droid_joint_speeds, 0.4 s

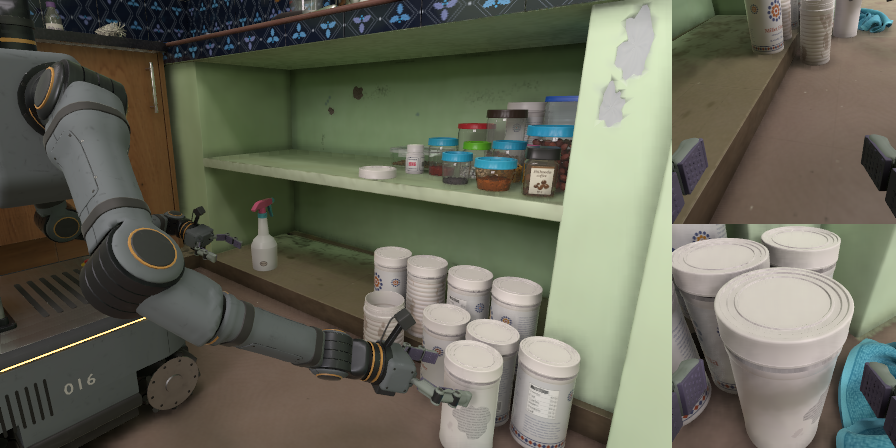R joints -23 49 72 -67 -23 132, 438 -661 146, 76 -55 -34, -59 -81 0, 106. L joints 8 13 73 88 -76 -97, 511 99 182, 26 -92 -29, -97 -26 -4, 106. Torso joints 87. Camera -163 -921 599, 72 63 -27, 66 -75 0

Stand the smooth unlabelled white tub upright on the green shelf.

[0.49, -0.17, -0.54, -0.82, 0.25, 0.53, 0.00, 0.00, 0.00, 0.00, 0.00, 0.00, 0.00, 0.00, 0.000]
